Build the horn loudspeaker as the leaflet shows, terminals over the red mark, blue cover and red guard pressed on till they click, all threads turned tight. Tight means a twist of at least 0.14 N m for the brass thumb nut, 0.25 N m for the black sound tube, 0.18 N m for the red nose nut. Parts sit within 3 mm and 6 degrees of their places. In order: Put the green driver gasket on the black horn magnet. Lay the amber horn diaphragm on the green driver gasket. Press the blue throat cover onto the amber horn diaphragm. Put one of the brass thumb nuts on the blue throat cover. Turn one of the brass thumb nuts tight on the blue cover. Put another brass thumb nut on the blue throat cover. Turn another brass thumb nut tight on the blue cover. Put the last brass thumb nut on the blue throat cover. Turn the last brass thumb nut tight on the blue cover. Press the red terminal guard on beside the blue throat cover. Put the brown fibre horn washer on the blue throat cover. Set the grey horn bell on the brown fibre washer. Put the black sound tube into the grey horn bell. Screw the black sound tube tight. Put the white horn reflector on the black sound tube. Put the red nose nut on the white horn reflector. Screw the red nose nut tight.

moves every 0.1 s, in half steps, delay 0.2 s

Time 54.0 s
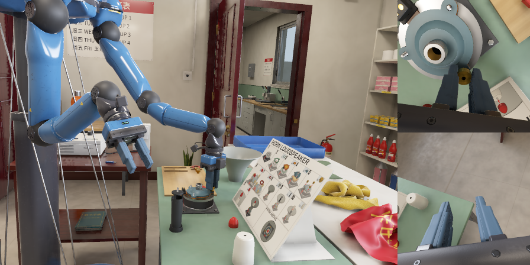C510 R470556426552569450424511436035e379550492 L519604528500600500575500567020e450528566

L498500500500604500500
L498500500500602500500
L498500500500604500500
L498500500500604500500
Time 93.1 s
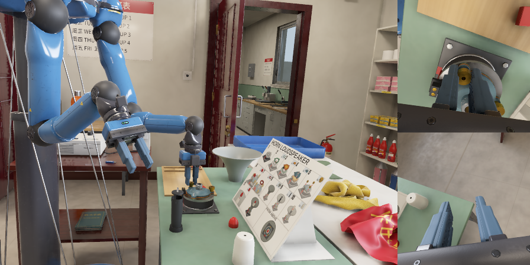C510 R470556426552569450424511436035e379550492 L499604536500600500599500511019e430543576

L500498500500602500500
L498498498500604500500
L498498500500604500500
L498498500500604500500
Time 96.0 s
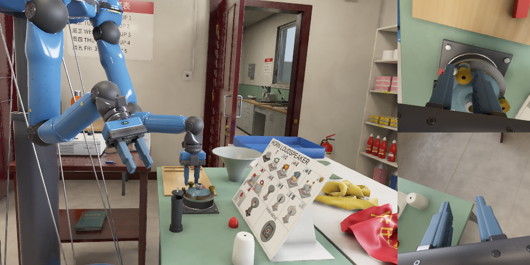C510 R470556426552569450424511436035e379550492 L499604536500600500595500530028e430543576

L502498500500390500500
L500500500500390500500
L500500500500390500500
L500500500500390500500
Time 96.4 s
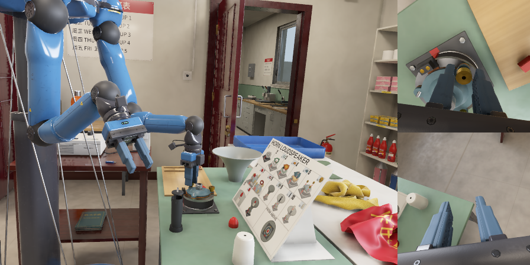C510 R470556426552569450424511436035e379550492 L499604536500600500542500591028e430543576

L500500500500390500500
L500500500500390500500
L500498500500390500500
L500498500500390500500
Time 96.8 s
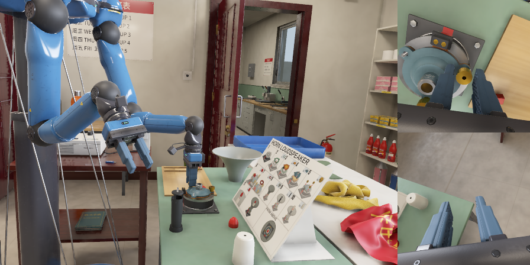C510 R470556426552569450424511436035e379550492 L499604536500600500461500592028e430543576

L500500500500390500500
L498500500500390498500
L498500500500390498500
L500500502500398500500
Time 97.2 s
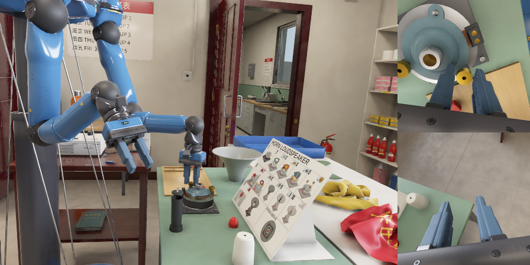C510 R470556426552569450424511436035e379550492 L499604536500600500405500532028e430543576

L500500502500436500500
L500498500
hold
L500500500500500500481
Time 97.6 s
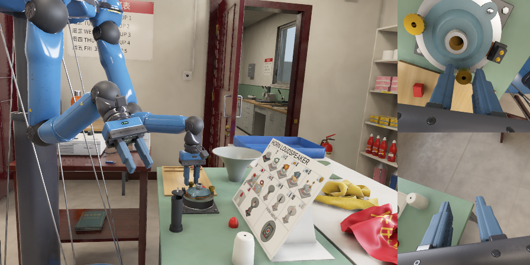C510 R470556426552569450424511436035e379550492 L499604536500600500407500465028e430543576

L500500500
hold
hold
hold
hold
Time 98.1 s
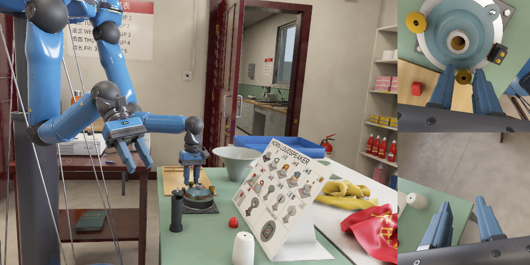C510 R470556426552569450424511436035e379550492 L499604536500600501407500463028e430543576

L500500500500508500500
L500500500500546500500
L500500500500588500500
L500500500500606500500
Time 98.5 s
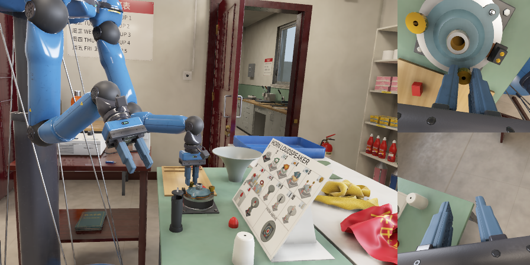C510 R470556426552569450424511436035e379550492 L499604536500600501406500465020e430543576

L500500500500610500500
L500500500500610500500
L500500500500610500500
L500500500500610500500
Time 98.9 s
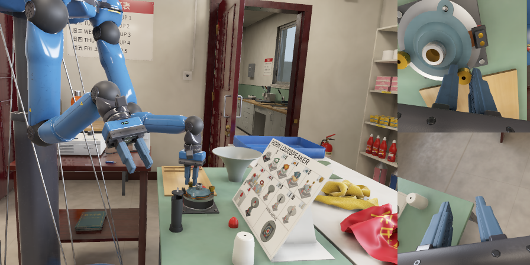C510 R470556426552569450424511436035e379550492 L499604536500600500407500538019e429543576

L500500500500610500500
L500500500500610502500
L500500500500610500500
L500500500500610500500
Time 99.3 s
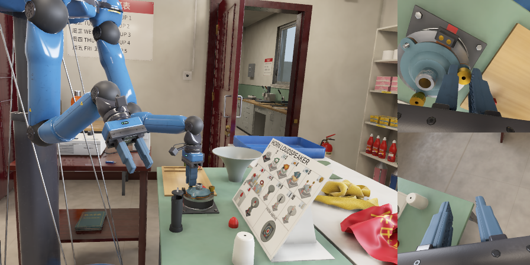C510 R470556426552569450424511436035e379550492 L499604536501600500466500594019e429543576

L500500500500610500500
L500500500500612500500
L500500500500610500500
L500500500500610500500
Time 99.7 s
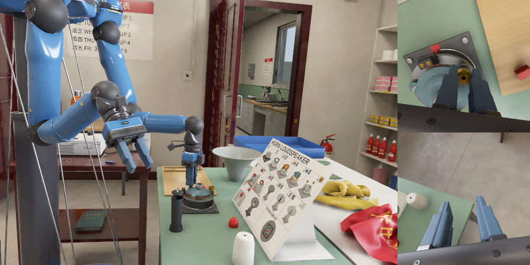C510 R470556426552569450424511436035e379550492 L499604536500600500547500589019e429543576

L500500500500610500500
L500500500500610500500
L500500500500610500500
L500500500500610500500
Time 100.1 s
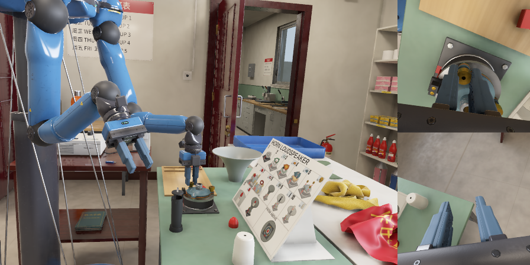C510 R470556426552569450424511436035e379550492 L499604536500600500597500525019e430543576

L500500500500610500500
L500500500500610500500
L500500500500610500500
L498500500500610500500
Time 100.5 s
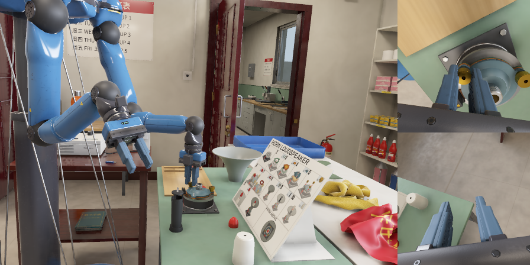C510 R470556426552569450424511436035e379550492 L499604536500600500583500445019e430543576

L498500500500610500500
L498500500500610500500
L500500500500604500510
L500500500500564500509
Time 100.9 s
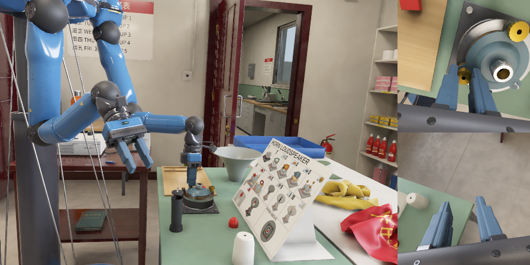C510 R470556426552569450424511436035e379550492 L499604536500600500515500401019e430543576

L500500500500522500500
hold
hold
hold
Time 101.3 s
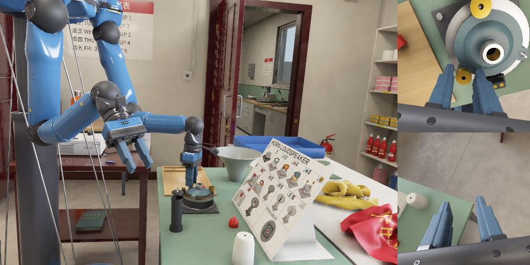C510 R470556426552569450424511436035e379550492 L499605536500600500466500406028e430543576

hold
hold
L498498500500454500500
L498500500500406500500
L500500500500390500500
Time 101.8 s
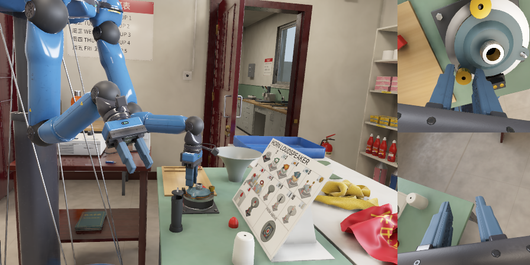C510 R470556426552569450424511436035e379550492 L499604536500600500479500402028e430543576

L500500500500390500500
L500500500500390500500
L500500500500392500500
L500498500500392500500
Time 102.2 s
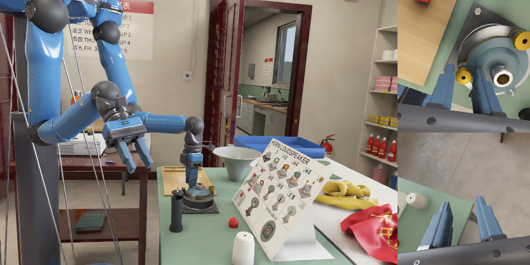C510 R470556426552569450424511436035e379550492 L499605536500600500550500413028e430543576

L500498500500390500500
L500500500500390500500
L500500500500390500500
L498500502500390500500
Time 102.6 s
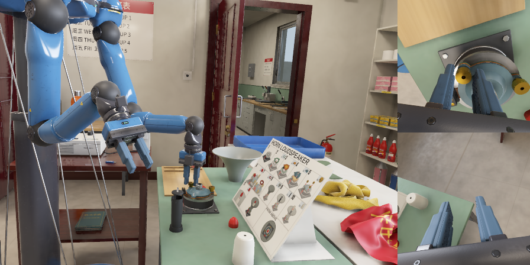C510 R470556426552569450424511436035e379550492 L499604536500600500598500478028e430543576

L498500502500390500500
L500500500500390500500
L500498498500390500500
L500498500500390500500
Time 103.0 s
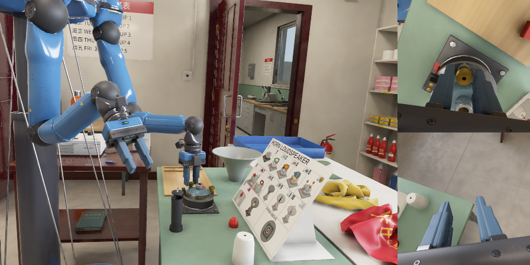C510 R470556426552569450424511436035e379550492 L498605536500600500582500558028e429543576

L500500500500390500500
L500500500500390500500
L500500500500390500500
L500500500498390500500
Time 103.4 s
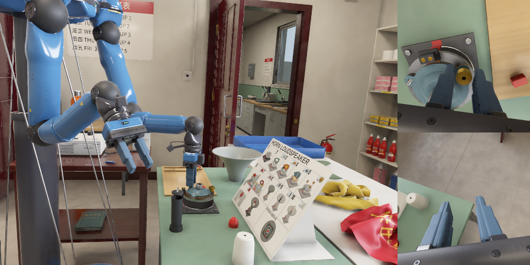C510 R470556426552569450424511436035e379550492 L499605536500600500512500599028e429543576

L500500500498390500500
L500498500500390500500
L500498500500390500500
L500500500500390500500
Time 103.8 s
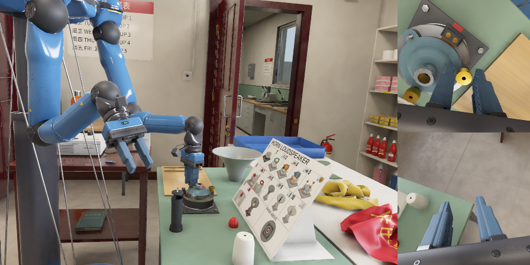C510 R470556426552569450424511436035e379550492 L499605536500600500434500575028e429543576

L500500502500390500500
L500500500500388500500
L500500500500398500500
L500498500500438500500
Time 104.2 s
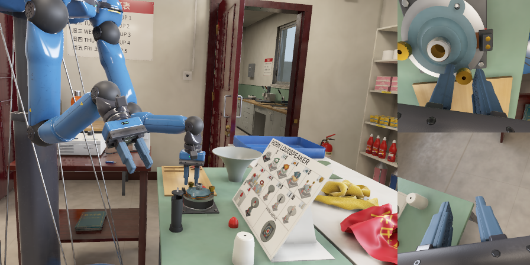C510 R470556426552569450424511436035e379550492 L499604536500600500400500501028e429543576

L500498500500478500500
hold
L498500500500500500481
hold
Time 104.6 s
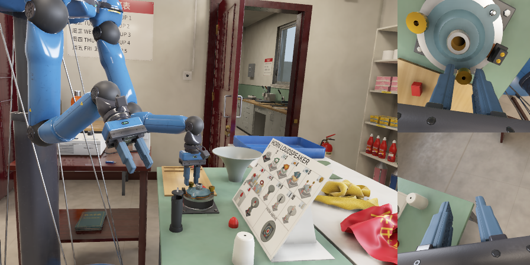C510 R470556426552569450424511436035e379550492 L499604536500600500407500463028e430543576

hold
hold
L500500500500508500500
L500500500500544500500
L500500500500582500500
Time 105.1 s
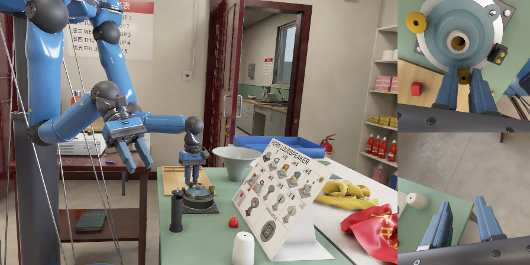C510 R470556426552569450424511436035e379550492 L499604536500600500407500463020e430543576

L500500500500598500500
L500500500500600500500
L500500500500602500500
L500500500500602500500
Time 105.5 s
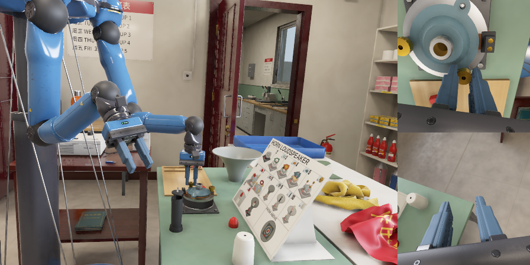C510 R470556426552569450424511436035e379550492 L499604536500600500401500514020e430543576

L500500500500602500500
L500500500500602500500
L500500500500602500500
L500500500500602500500
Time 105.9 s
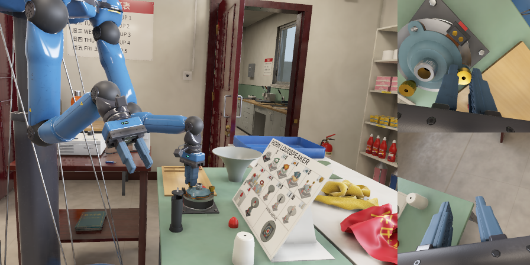C510 R470556426552569450424511436035e379550492 L499604536500600500439500579020e429543576

L500500500500604500500
L500500500500602500500
L500500500500602500500
L500500500500602500500
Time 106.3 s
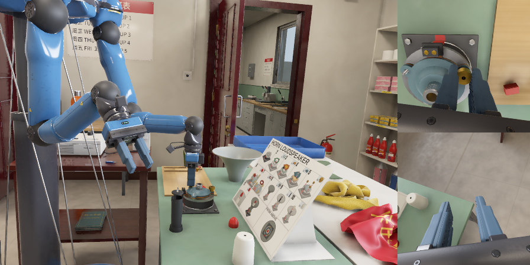C510 R470556426552569450424511436035e379550492 L499605536500600500512500599020e429543576

L500500500500602500500
L500500500500604500500
L500500500500602500500
L500500500500602500500
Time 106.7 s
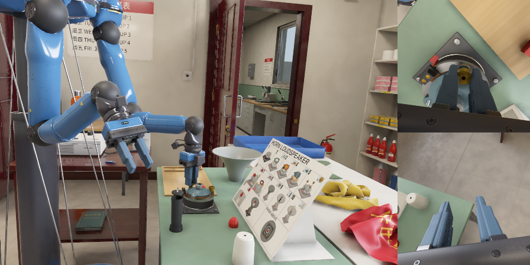C510 R470556426552569450424511436035e379550492 L499605536500600500578500563020e429543576

L500500500500602500500
L500500500500602500500
L500500500500602500500
L500500500500602500500
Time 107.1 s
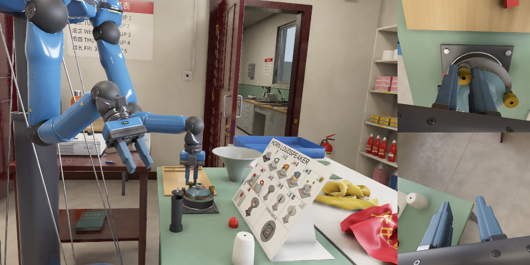C510 R470556426552569450424511436035e379550492 L499605536500600500600500490020e430543576

L498500500500602500500
L498500500500604500500
L498500500500604500500
L498500500500602500500
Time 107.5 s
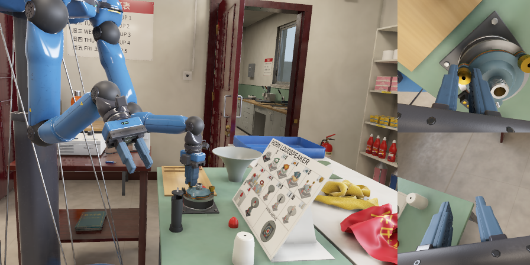C510 R470556426552569450424511436035e379550492 L499605536500600500564500423020e430543576

L498500500500602500500
L500500500500596500510
L500500500500560500508
hold
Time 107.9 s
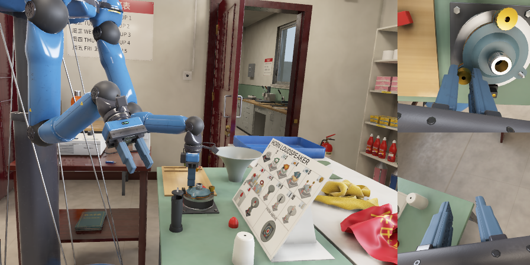C510 R470556426552569450424511436035e379550492 L499605536500600500492500400020e430543576

hold
hold
hold
hold
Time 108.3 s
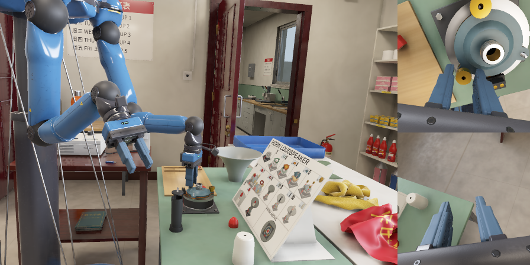C510 R470556426552569450424511436035e379550492 L499605536500600500466500406030e430543576

hold
L498500500500458500500
L498500500500414500500
L500498500500400500500
L500498500500398500500
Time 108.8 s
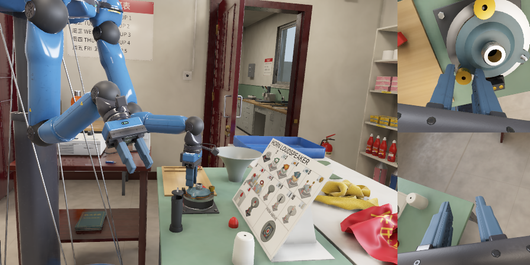C510 R470556426552569450424511436035e379550492 L499605536500600500478500402028e430543576

L500500500500398500500
L500500500500398500500
L500500500500398500500
L500500500500398500500
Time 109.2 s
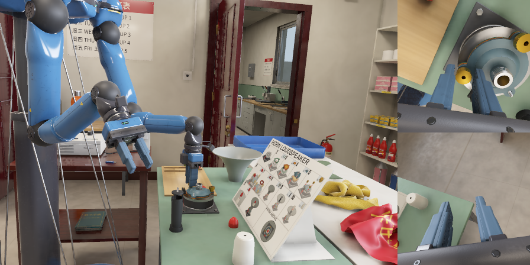C510 R470556426552569450424511436035e379550492 L499605536500600500552500415028e430543576

L500500500500398500500
L500498500500398500500
L500498500500398500500
L500500500500398500500
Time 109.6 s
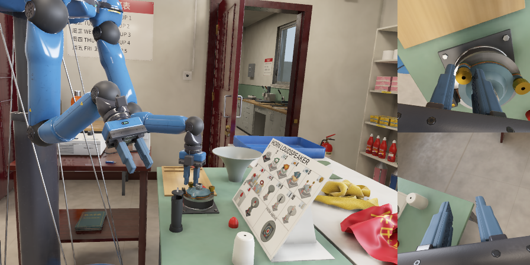C510 R470556426552569450424511436035e379550492 L499605536500600500597500476028e430543576

L498500500500398500500
L498500500500398500500
L500500500500398500500
L500500500500398500500
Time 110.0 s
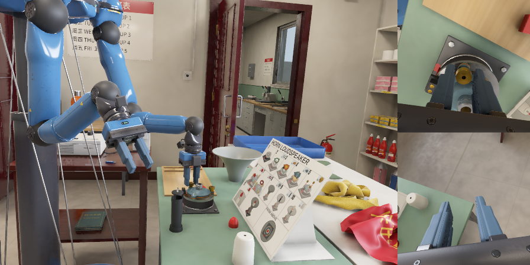C510 R470556426552569450424511436035e379550492 L499605536500600500586500551028e429543576

L500498500500398500500
L500498500500400500500
L500500500500398500500
L500500500498398500500
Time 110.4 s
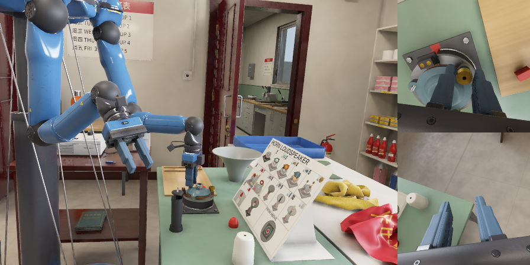C510 R470556426552569450424511436035e379550492 L499605536500600500526500597028e429543576

L500500500498398500500
L500500502500398500500
L500500502500398500500
L500498500500406500500
